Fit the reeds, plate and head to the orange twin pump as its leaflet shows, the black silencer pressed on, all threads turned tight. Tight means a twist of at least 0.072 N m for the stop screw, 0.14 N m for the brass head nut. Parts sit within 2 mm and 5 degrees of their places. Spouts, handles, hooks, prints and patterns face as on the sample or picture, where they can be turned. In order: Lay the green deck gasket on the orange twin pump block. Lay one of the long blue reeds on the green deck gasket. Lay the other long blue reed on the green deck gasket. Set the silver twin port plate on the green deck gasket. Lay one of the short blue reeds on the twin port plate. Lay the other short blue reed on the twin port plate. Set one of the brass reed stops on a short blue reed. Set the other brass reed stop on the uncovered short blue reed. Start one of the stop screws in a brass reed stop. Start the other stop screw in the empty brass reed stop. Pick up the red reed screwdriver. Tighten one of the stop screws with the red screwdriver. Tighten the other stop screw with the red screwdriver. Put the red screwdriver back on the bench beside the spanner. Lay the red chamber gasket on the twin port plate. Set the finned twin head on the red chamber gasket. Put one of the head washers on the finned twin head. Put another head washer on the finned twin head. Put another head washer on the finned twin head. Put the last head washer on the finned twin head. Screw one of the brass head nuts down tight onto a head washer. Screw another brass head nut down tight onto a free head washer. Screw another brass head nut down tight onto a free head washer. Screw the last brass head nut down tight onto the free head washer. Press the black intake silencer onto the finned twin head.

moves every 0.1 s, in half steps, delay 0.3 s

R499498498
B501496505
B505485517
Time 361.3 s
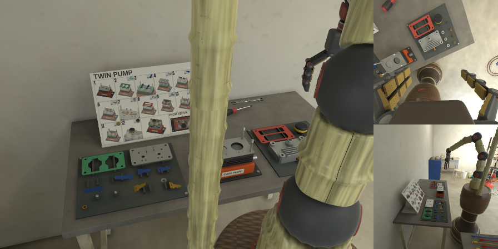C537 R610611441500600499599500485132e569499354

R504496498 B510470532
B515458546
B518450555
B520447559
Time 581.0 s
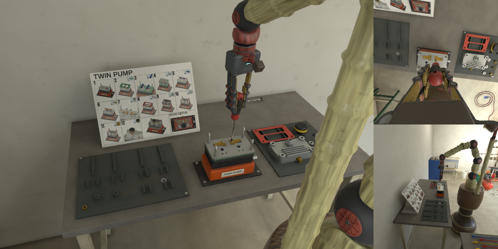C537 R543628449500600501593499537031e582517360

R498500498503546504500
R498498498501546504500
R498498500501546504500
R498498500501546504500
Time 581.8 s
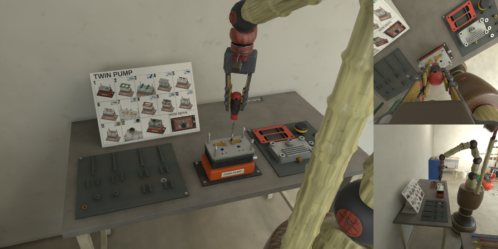C537 R542628449501600500595499469031e581517361

R500498502503546504500
R500498502503546504500
R500498502503546504500
R500498502503546504500
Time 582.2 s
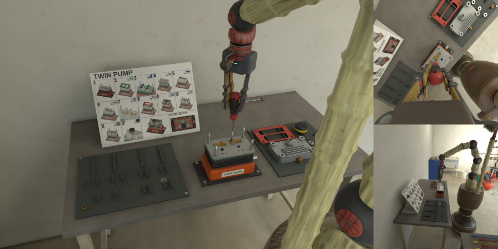C537 R541628449501600500579499439031e581517361

R500498502503546504500
R500498502503546504500
R500498502503546504500
R500498502503546504500
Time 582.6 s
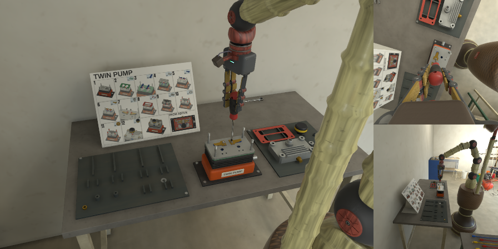C537 R541628450501600500553499415031e581517362

R500498502505546503500
R500498502505544503500
R500498502502532502500
R500498502502522502500
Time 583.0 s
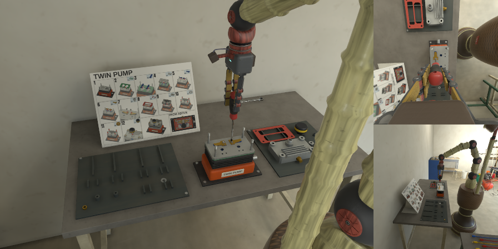C537 R541628450501600500521500402031e580517362

R500498502502516502500
R502498500503516504500
R502498500505516503500
R502498500504516501500
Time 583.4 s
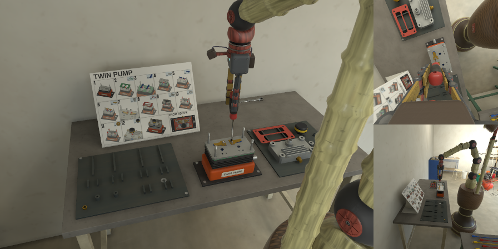C537 R540628451501600500497500400031e580517363

R502496498500500500500
hold
R504496497
hold
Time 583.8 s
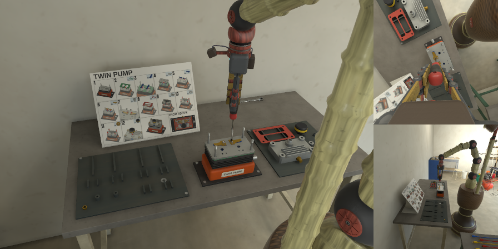C537 R540628451500600501485501401031e580517362

hold
R502486498
R502478498500492500500
R501482494500450500500
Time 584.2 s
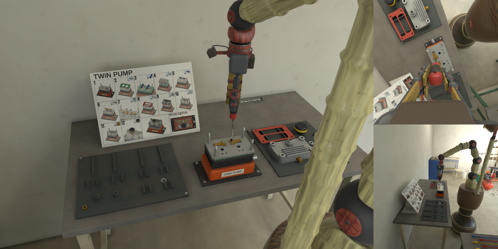C537 R540628451500600500488500401031e580517362

R500490488500406500500
R500494486500386500500
R500494488500382498500
R500494488500380498500
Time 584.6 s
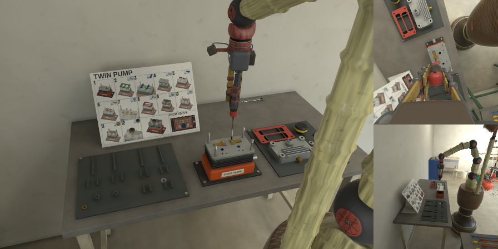C537 R540625450500600500503500400031e581517361

R500494488500380500500
R502494489500382500500
R503494491500382498500
R501494496500382498500
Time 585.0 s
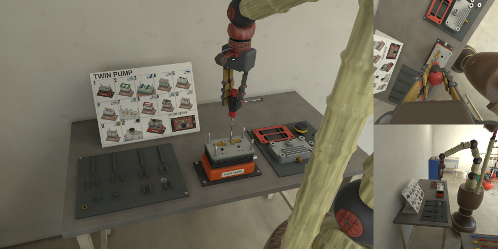C537 R539624448500600500579500439031e581516359

R500494498500380500500
R500496500500380500500
R500496500500382498500
R500496502500382498500
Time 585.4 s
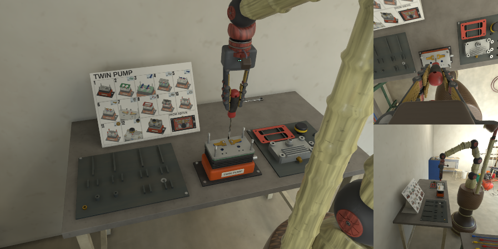C537 R539624447500600500597500522031e582516358

R499496504500380500500
R499498506500380500500
R499498508502382500500
R497498509502382500500
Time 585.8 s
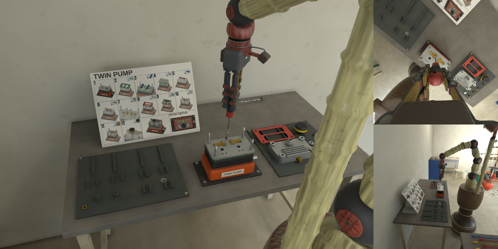C537 R539624447501600500544500590031e581516359

R497498507500380500500
R495498507500380500500
R495500507502382500500
R494500503502382500500
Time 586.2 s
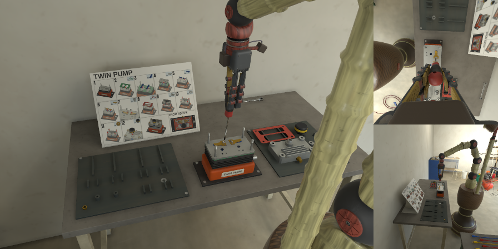C537 R538624449500600500457500590031e581517361

R494498499500388500500
R496498499500430500500
R500496500500474500500
hold
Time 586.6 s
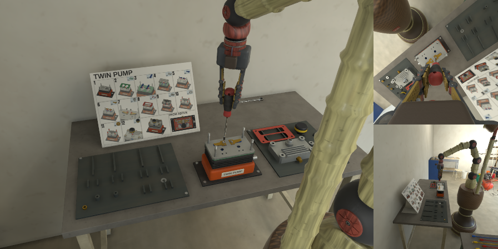C537 R536625451500600501403500523031e580517362

hold
R504500497
hold
R502500498
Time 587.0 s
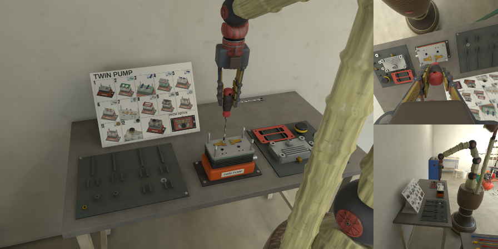C537 R535625451500600500400500492031e579517363

R502498498
R502504498
R504506497500508500500
R508504497500548500500
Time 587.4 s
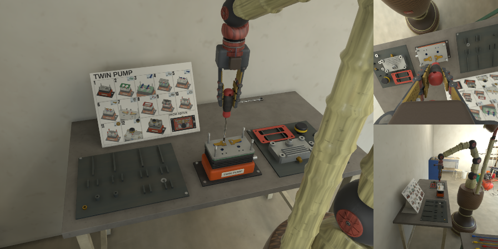C537 R535625451500600500400500492031e579517363

R510500496500590500500
R511500492500610500500
R509500490500614500500
R507498491500614500500
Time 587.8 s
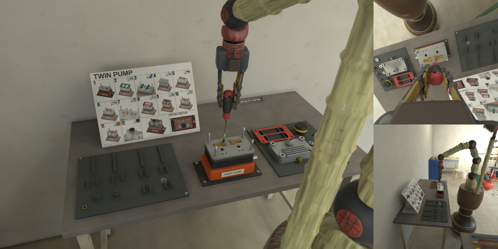C537 R536627451500600500400500507031e579518363

R505498491500614500500
R503498491498616502500
R503498491498616502500
R501498492500614502500
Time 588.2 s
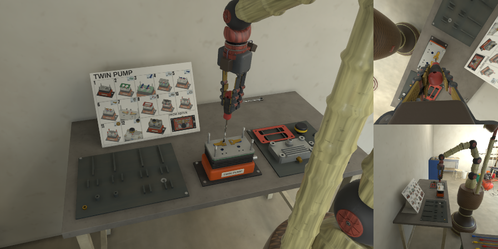C537 R537627450500600501438499579031e580517362

R499498492500614502500
R499498492501616504500
R499498494501616504500
R497498496503614504500
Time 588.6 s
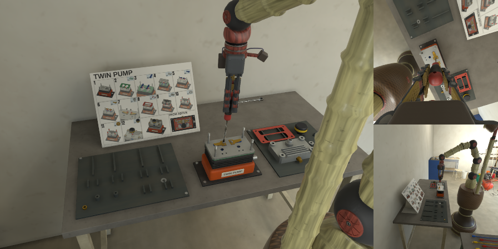C537 R537627448501600500520500598031e580517361

R495498497502614502500
R496498499502614502500
R496498501502614502500
R498498500502616502500
